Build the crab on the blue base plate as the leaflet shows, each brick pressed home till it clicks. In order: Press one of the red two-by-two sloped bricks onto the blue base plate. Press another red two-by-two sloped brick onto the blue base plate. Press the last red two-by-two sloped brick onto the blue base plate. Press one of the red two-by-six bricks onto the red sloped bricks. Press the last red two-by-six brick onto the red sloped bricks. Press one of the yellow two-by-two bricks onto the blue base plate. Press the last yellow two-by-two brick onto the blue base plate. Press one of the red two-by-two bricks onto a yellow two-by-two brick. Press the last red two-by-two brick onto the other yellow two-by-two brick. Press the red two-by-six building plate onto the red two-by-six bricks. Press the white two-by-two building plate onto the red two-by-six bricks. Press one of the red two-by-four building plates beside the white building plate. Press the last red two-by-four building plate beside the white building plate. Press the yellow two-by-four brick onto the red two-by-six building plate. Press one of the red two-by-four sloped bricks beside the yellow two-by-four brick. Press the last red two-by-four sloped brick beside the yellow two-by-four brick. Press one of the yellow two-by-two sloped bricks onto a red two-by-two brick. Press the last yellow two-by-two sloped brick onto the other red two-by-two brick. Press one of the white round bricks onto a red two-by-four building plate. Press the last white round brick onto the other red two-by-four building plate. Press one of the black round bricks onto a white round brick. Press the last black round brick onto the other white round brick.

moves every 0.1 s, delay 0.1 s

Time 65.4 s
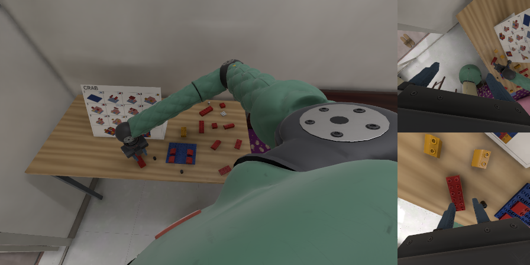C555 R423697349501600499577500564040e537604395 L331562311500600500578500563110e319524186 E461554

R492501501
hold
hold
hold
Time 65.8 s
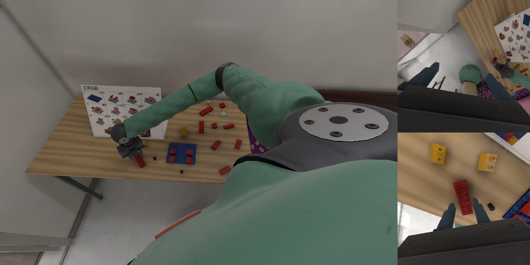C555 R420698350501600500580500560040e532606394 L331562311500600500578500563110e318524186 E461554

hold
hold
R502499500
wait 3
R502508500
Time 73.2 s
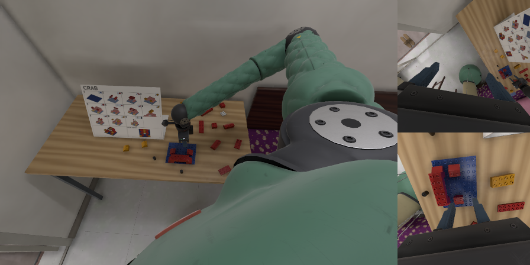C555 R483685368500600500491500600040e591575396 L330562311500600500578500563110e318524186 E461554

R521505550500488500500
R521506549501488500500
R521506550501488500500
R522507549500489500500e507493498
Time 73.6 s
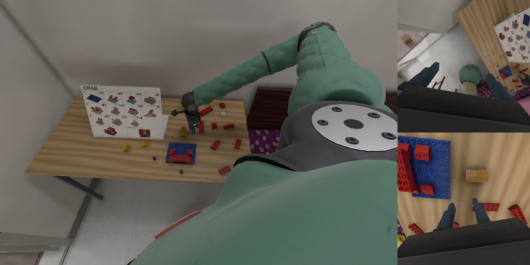C555 R492688389500600500473500596040e601570393 L330562311500600500578500563110e317524186 E461554

R521507549500489500500e502494500
R521507550501488500500e501497500
R520508549501488500500e498500501
R521508549501488500500e496500502
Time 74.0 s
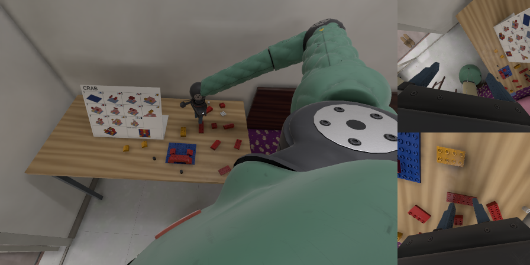C555 R501692411500600500457500590040e605567391 L330562311500600500578500563110e317524186 E461554

R520508547501489500500
R520508546500489500500
R518507542500490500500
R513505531501492500500
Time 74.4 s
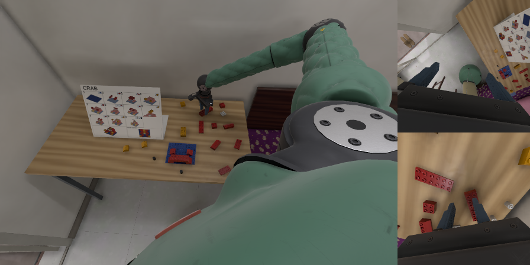C555 R509696431500600499443501582040e605567391 L330562311500600500578500563110e317524186 E461554

R508502519501495500500
R504500509
hold
hold
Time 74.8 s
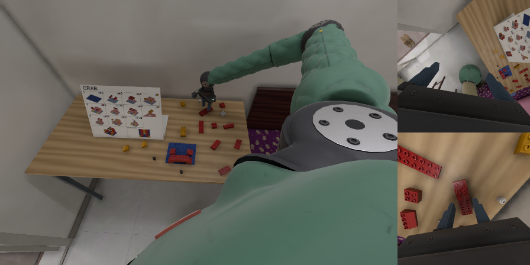C555 R512698438500600500438500578040e604568391 L330562311500600500578500563110e317524185 E461554

hold
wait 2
R499498498
hold
R499497498
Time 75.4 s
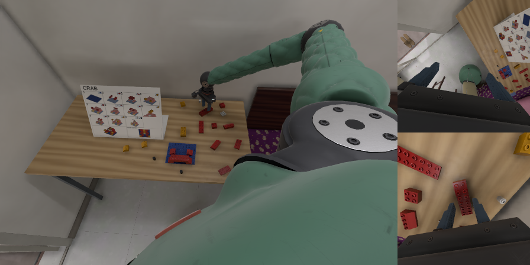C555 R512698438500600500438500579040e604568391 L330562311500600500578500563110e317524185 E461554

hold
hold
hold
R500508499
R500517499e484509506
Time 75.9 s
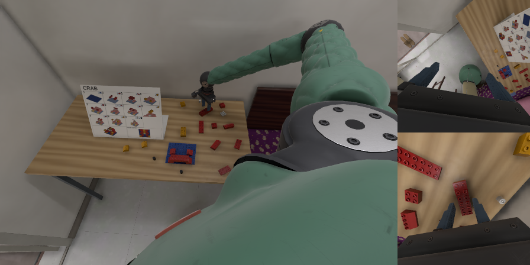C555 R512698438500600500438500579040e604568391 L330562311500600500578500563110e317524185 E461554

R500520498e482509507
R501516499
R500509499
hold
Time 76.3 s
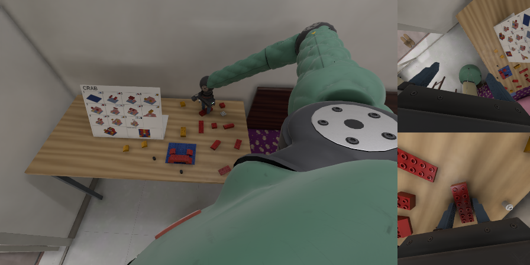C555 R512705438500600500438500578040e600571392 L330562311500600500578500563110e317524185 E461554

hold
R500497498
hold
hold
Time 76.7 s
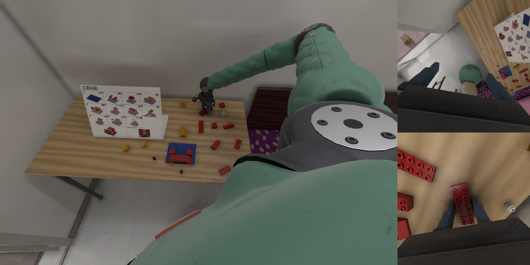C555 R512706438500600500438500579040e600571393 L330561311500600500578500563110e317524185 E461554

R500498499500500500460
hold
hold
R500498499
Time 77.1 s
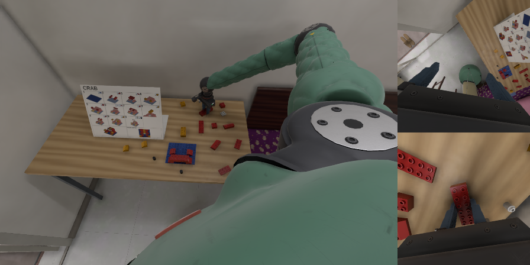C555 R512706438500600500438500579031e600571392 L330562311500600500578500563110e317524185 E461554

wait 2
R499495496500501500500
R496488491500502500500
R491484479500505500500
R484483464500509500500
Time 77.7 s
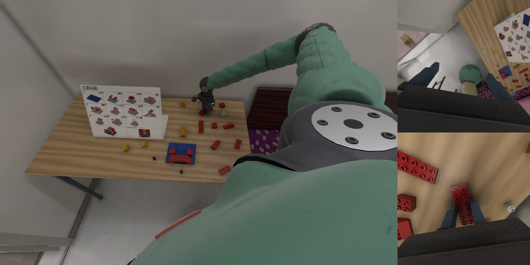C555 R511704436500600500439500579030e601570392 L330562311500600500578500563110e317524185 E461554

R479485454500512500500
R477488451500513500500e491501504
R477492449500514500500
R476493448500514500500
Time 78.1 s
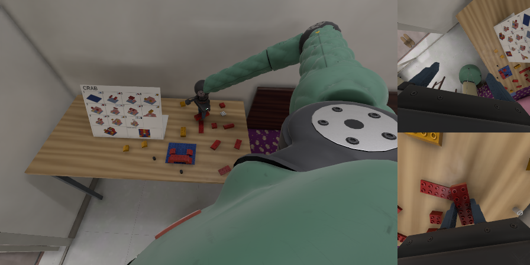C555 R503699420500600500452500588030e602569392 L330561311500600500578500563110e317524186 E461554

R477495449499513500500
R477495449499513500500e481508507
R477496448500513500500
R476496449500514500500
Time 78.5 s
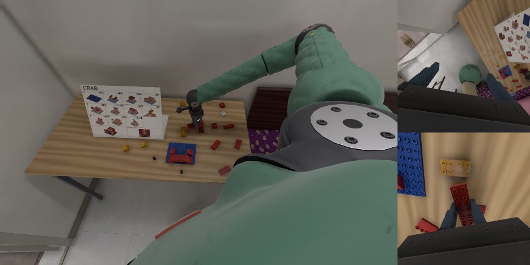C555 R494697399500600500471500596030e599571393 L330562311500600500578500563110e317524186 E461554

R476497448500514500500
R477497448500513500500
R478498450500513500500e472515507
R479499453499513500500
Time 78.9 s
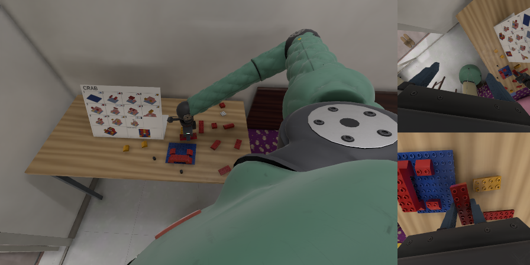C555 R484696378500600501490499600030e591577395 L330562311500600500578500563110e318524186 E461554

R482499461500510500500
R487499471500507500500
R494499484500504500500
hold
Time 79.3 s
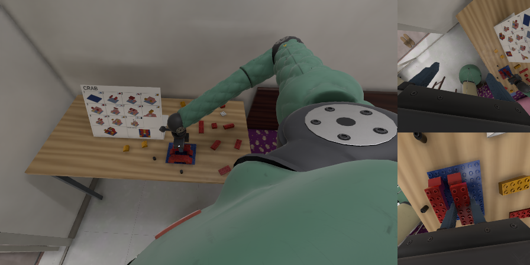C555 R476696362500600501505499600030e583583397 L330562311500600500578500563110e318524186 E461554

hold
hold
hold
hold
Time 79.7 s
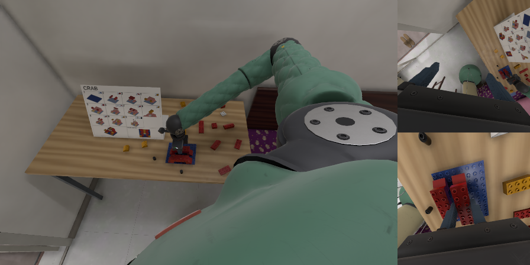C555 R475696360500600500507500600030e582584397 L330562311500600500578500563110e318524186 E461554

R501499500
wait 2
R502504500
R502509499
R501507500
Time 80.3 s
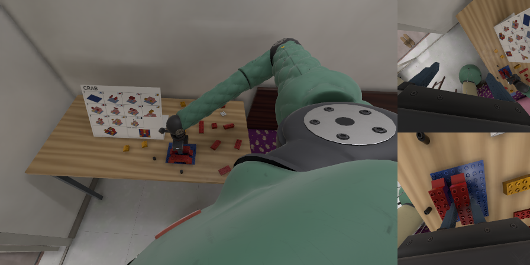C555 R476698361501600500507500600030e582584397 L330562311500600500578500563110e318524186 E461554

hold
R500500501
R499500500
R499501499500500500500
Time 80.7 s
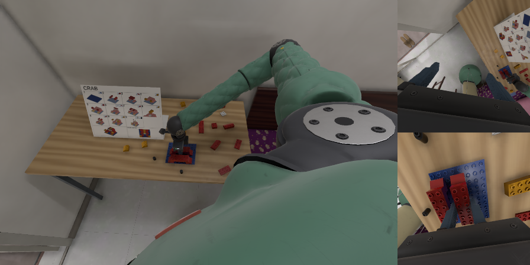C555 R476699361500600500506500600030e582585397 L330562311500600500578500563110e318524186 E461554

R500501498
R501502499
R502503499
R502506499
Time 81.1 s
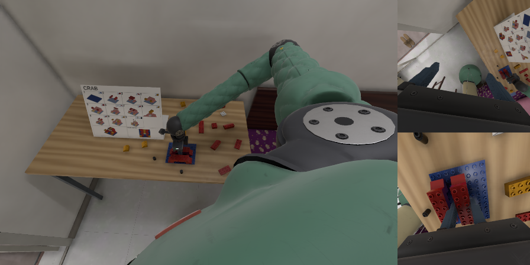C555 R475699361500600500507500600030e581586397 L330562311500600500578500563110e318524186 E461554

R502508499
R501507499
R502506499
R502503499
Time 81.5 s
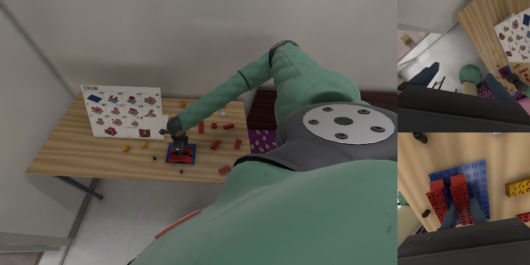C555 R475700361500600500507500600030e581586397 L330562311500600500578500563110e317524186 E461554

R502500499e494499502
hold
hold
hold
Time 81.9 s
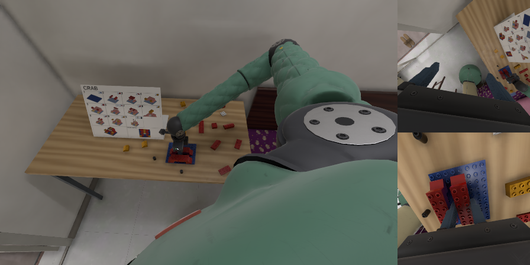C555 R476700361500600500507500600030e581585397 L330562311500600500578500563110e318524186 E461554

hold
R501500500500500500510
hold
hold
hold
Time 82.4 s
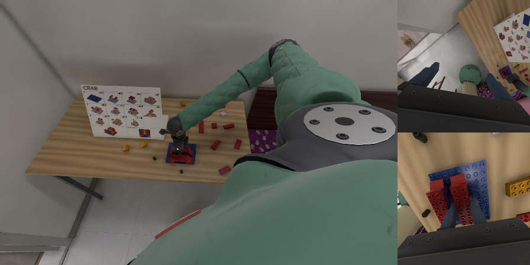C555 R476700361500600500507500600030e581585397 L330562311500600500578500563110e318524186 E461554

R501497499
R501489499
R502478499
R507466498500497500500
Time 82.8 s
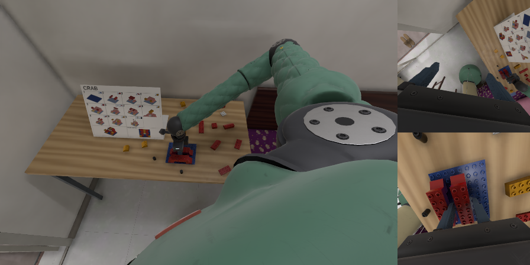C555 R476699361500600500507500600040e581585397 L330562311500600500578500563110e318524186 E461554

R515461497500493500500
R529471495500488500500
R540489493500483500500e532483492
R546499492500481500500e534486489
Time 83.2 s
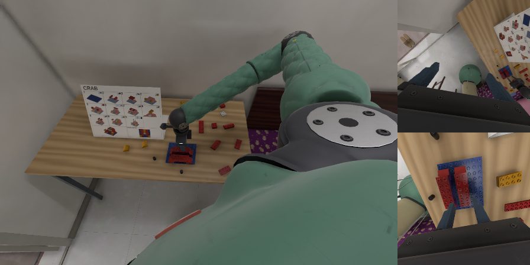C555 R482686360500600500497500600040e591577396 L330562311500600500578500563110e318524186 E461554

R547502492500480500500e536487487
R547505492500480500500
R547506491500480499500
R546506491500480499500
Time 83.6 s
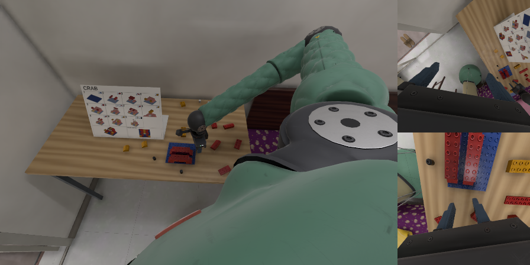C555 R501686357499600500468500595040e608571389 L330562311500600500578500563110e317524186 E461554

R546506492500480500500
R547507491500480500500
R546507491500481500500
R547508492500481500500
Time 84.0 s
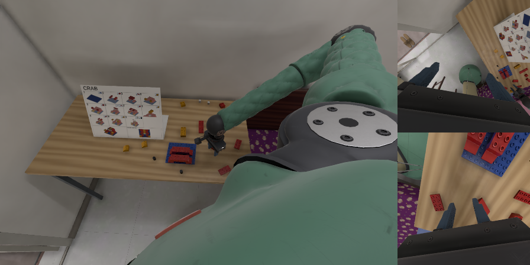C555 R520690353500600500442500582040e624567380 L330562311500600500578500563110e317524186 E461554

R546508492500480500500
R546509491500480500500
R545509491500481500500
R543509492500482500500
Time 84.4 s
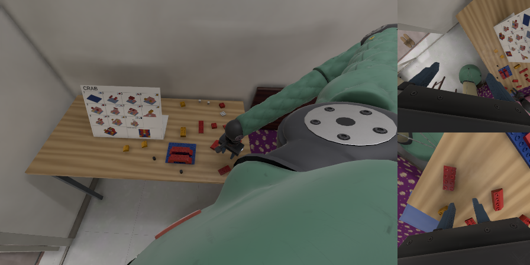C555 R540694350500600500421500561040e638562368 L330562311500600500578500563110e317524186 E461554

R540508493500483499500
R531505494501486499500
R520503495500491500500
R508500498
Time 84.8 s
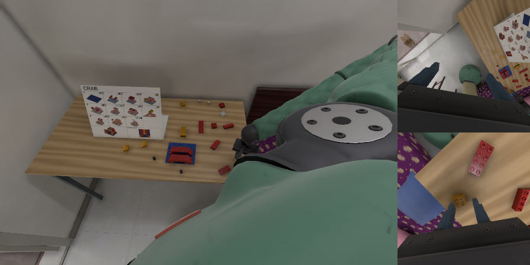C555 R556697348500600500409500541040e647557359 L330562312500600500578500563110e317524187 E461554

hold
hold
hold
R500499498
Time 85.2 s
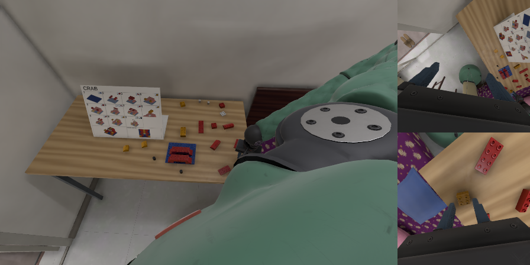C555 R558698347500600500407500538040e649556357 L330562312500600500578500563110e317524187 E461554

hold
R500504498
R500513498
R499518498
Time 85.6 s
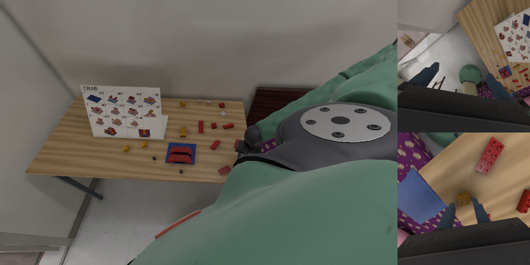C555 R558699347500600500407500538040e648556358 L330562312500600500578500563110e317524187 E461554

R500519499
R500513499
hold
hold
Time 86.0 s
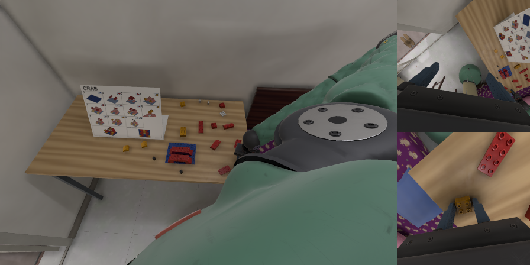C555 R558706347500600499407500538040e644560362 L330562312500600500578500563110e317524187 E461554

hold
hold
hold
R499499499
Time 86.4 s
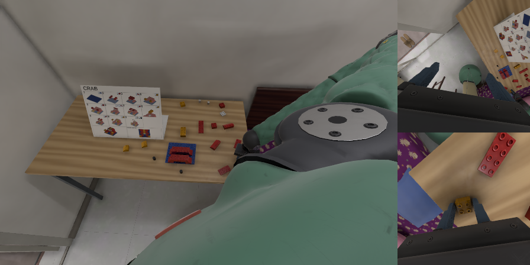C555 R558706347500600500408500538040e644560363 L330562312500600500578500563110e317524187 E461554

hold
R499498498
hold
hold
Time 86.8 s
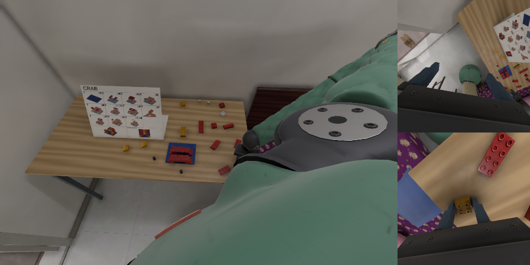C555 R558706347500600500407500538040e643560363 L330562312500600500578500563110e317524187 E461554

R500499499501500500460
hold
hold
hold
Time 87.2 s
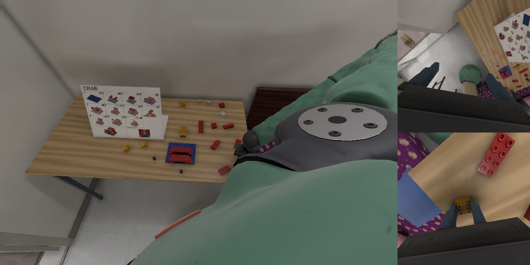C555 R558706347500600500408500538030e643560363 L330562312500600500578500563110e317524187 E461554

R499498499
R494492501
R487486504500498500500
R472483509500496500500
R458484513500495500500
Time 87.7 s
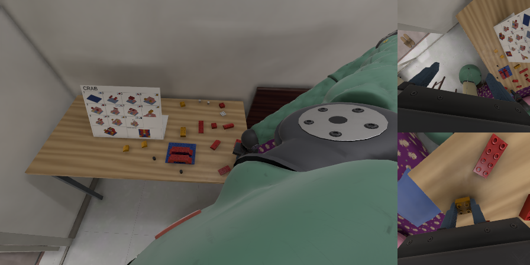C555 R555704348500600500407500537030e643560363 L330562312500600500578500563110e317524187 E461554

R450487516500494500500
R448491518500493500500
R447494518500493500500
R447496517500493500500
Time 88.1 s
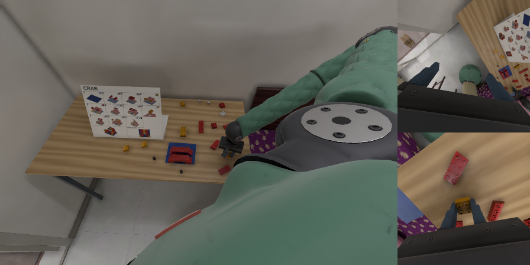C555 R536699355500600500404500529030e633565372 L330562312500600500578500563110e317524187 E461554

R447497517501493500500
R447498518501493500500
R448499518500493500500
R447500517500493500500
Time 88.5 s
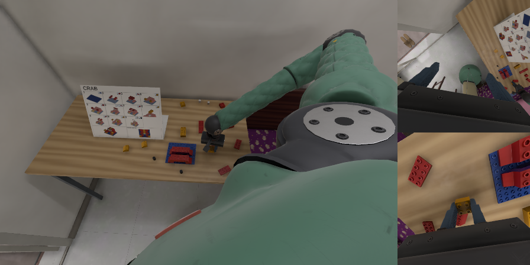C555 R514698362500600500402500519030e616572384 L330562311500600500578500563110e317524186 E461554

R450502516500493501500
R454504516501494501500
R467505512501496500500
R480505506500497500500
